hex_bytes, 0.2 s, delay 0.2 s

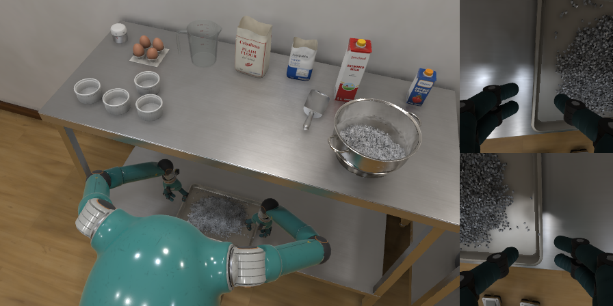R 155 1571 818, -16 98 6, 94 17 -29, 40, tips 0 -29 145, 12 28 147, -12 28 147. L -211 1575 987, 16 99 -5, 94 -17 -30, 40, tips 0 29 146, 12 -28 146, -12 -28 146. Camera 1866, 2 78 63, 100 -2 0

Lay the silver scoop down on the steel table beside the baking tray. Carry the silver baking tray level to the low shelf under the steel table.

6978467298147FA809AE88008008008008008008008008006917BF734800800800AE2800800800800800800800800800
